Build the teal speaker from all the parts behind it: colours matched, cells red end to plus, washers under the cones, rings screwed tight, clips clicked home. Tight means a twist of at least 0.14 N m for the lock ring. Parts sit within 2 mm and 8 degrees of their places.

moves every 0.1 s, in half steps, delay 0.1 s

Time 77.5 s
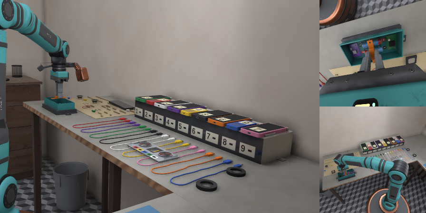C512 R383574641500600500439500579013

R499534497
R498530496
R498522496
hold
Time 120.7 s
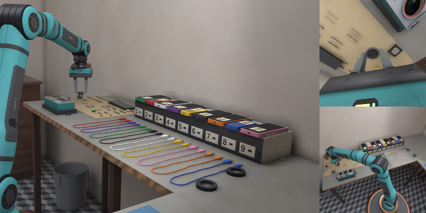C512 R401573676501600500400501493039

R396464406499514502500
R409470417499512502500
R425478432499510502500
R451496454
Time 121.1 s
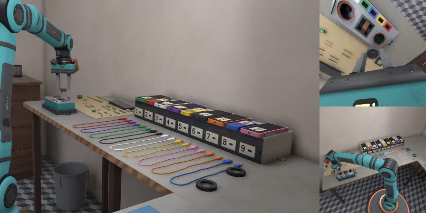C512 R381567658501600500400501502039

R471510471
R487514487
hold
hold
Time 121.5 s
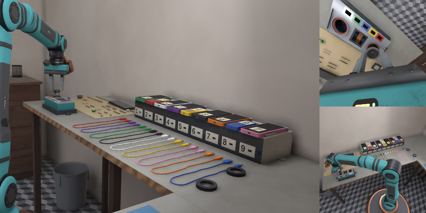C512 R376568654500600499400500504039

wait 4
R497512498
R498526496
R498536496
R499530497
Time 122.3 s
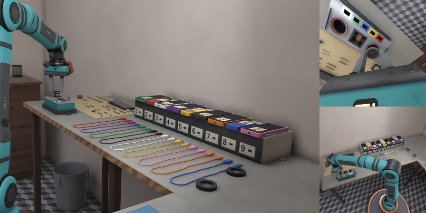C512 R376571654500600499400500504039

hold
R499506497
hold
hold
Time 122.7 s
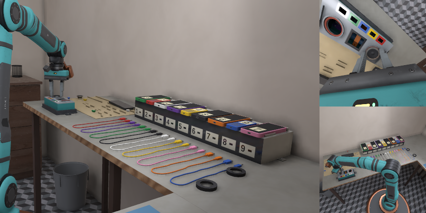C512 R376575653500600499400500504039

R498496499
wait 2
R499498497500500500510
R499498497500500500506
hold
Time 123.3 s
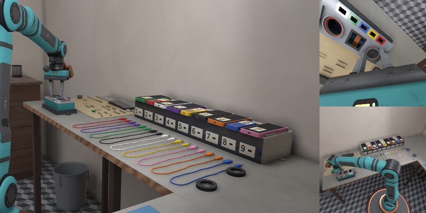C512 R376575654500600499400500504045

hold
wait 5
R499484502
R501474510500500500505
R507472533500502500500
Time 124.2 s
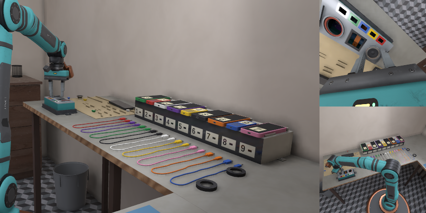C512 R376575654500600499400500504045

R513480561
R521490592501504498500
R524494613501504498500
R527496627501506498500
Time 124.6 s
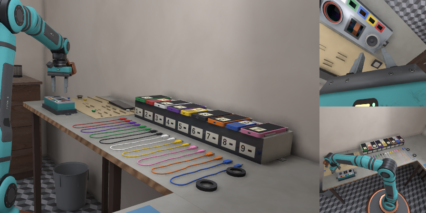C512 R378571663500600499400500506050

R528496633
R530498634500504500500
R530498634500504500500
R529498631501506498500
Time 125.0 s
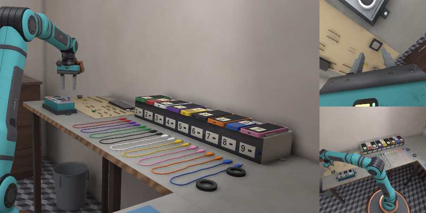C512 R384571687500600499400500508050

R526500625
R524510606501504498500
R519524584
R512532551
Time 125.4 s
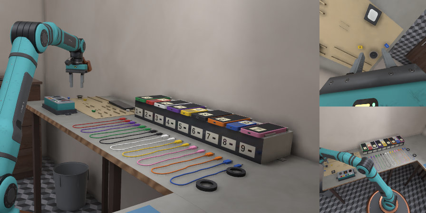C512 R389571710501600499401501511050

R504532524
R499520504
hold
hold
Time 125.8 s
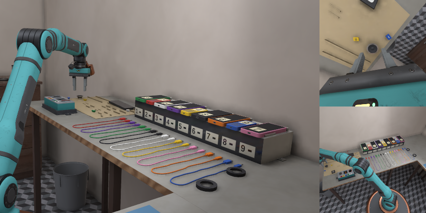C512 R390577717501600499401501512050

hold
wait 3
R499508497502502501500
R499522497
R501532496
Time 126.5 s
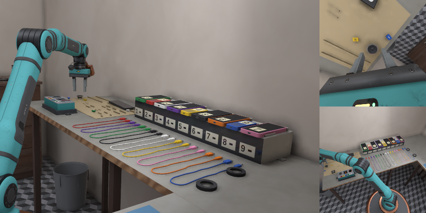C512 R390579717500600499401501512050

R499534497502500501500
R499524497
R499512497
R499502497
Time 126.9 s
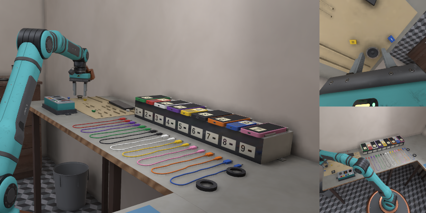C512 R391585717500600500401500513050

hold
R498496499501500498485
hold
hold
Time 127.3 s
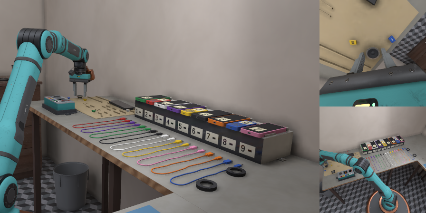C512 R391585717500600500401500513049

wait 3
R499482494
R499468487
R499454461
R501452432
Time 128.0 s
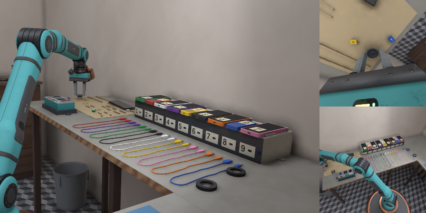C512 R390583717500600500401500513038

R502458394500502500500
R503464371
R503472356500504500500
R503472352
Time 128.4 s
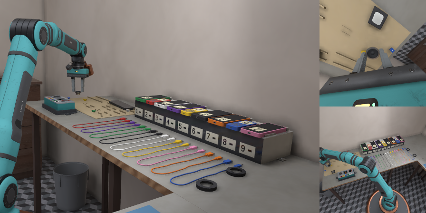C512 R391576701500600501401500513038

R504474350
R503472349499502502500
R503474349
R502474351500504500500
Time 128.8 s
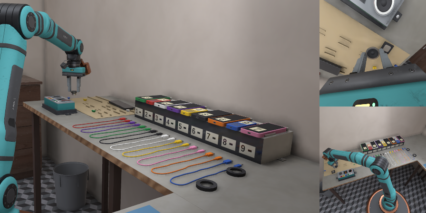C512 R392572677500600501401500515038

R503474352
R504474355498504499500
R503476371
R502484391
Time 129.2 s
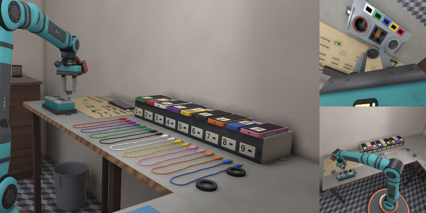C512 R393567647500600501401500517038

R500500426
R500514457
R499516483
hold
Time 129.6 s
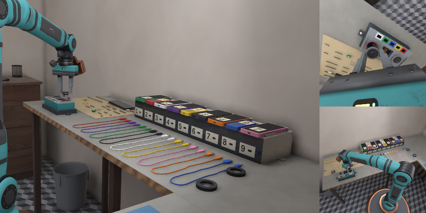C512 R393567632500600501402500517038

R499498497
hold
hold
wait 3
R499512497
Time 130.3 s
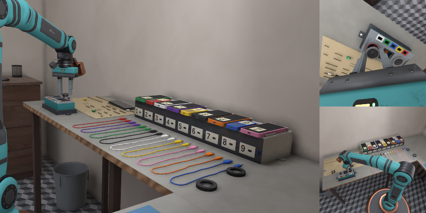C512 R393568632500600500402500517038

R499528497
R499536497
R499532497
R499518497500502500500
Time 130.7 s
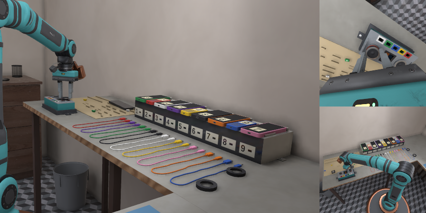C512 R393573631500600500402500517038

hold
R498498499
hold
hold
R499498497500500500510
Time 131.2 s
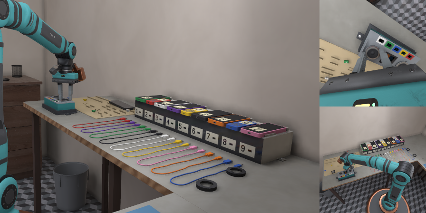C512 R393575631500600500402500518038

R499498497500500500507
hold
hold
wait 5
R503484495
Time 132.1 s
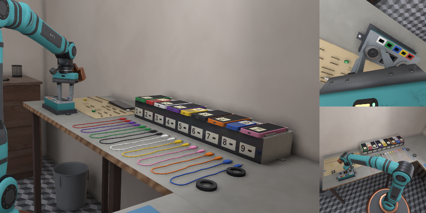C512 R394575631500600500402500518045

R510474488500498500520
R528472468500496500500
R549482446500494500500
R575492422500492500500
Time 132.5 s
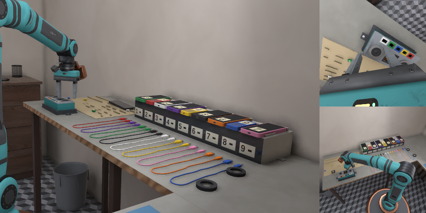C512 R397572628500600500401500517065

R593498405500492500500
R601502396501490498500
R603502393499490497500
R603502393499488497500
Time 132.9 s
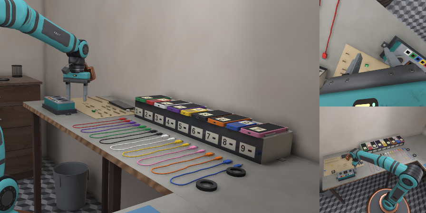C512 R413572612499600500401499511065

R606502392498490499500
R606502392498490499500
R606502392498490499500
R606502392498488499500
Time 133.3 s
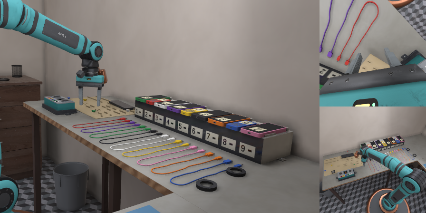C512 R433573593499600500400499505065

R606502392498488499500
R606502392499490497500
R606502392499490497500
R606502392499490497500
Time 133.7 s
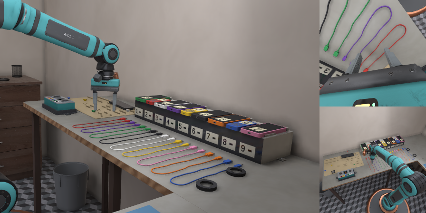C512 R452573574499600500400499498065

R606502392498490499500
R608502393498490499500
R608502393498488499500
R606502392498488499500
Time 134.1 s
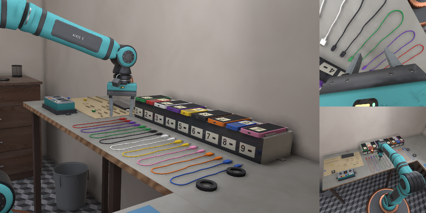C512 R471574555499600501400499492065

R606502392498488499500
R606502392498490499500
R606502395498490499500
R608502393498490499500
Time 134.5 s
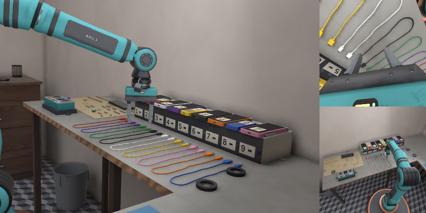C512 R490575536499600501401499484065

R608502393497490498500
R606502392497490498500
R606502392498490499500
R608502393498490499500
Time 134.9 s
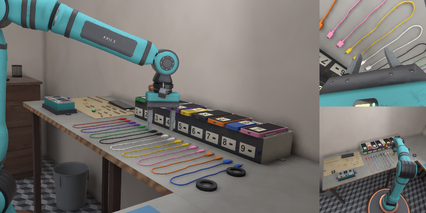C512 R509575517499600500402499478065

R608504393498490499500
R606504395498488499500
R606504395498488499500
R606502395498490499500
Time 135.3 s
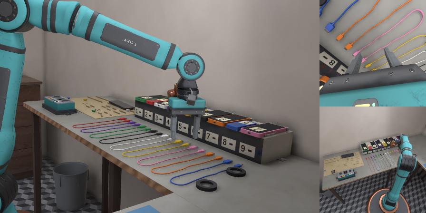C512 R528576498499600501404499472065

R606502395498490499500
R606502395498490499500
R605502397498490499500
R592504410498490499500
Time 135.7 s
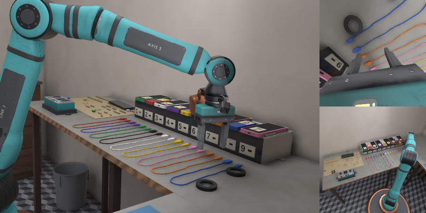C512 R548577479499600500406499465065

R575506425498492499500
R549514451
R527522473498498499500
R509518489
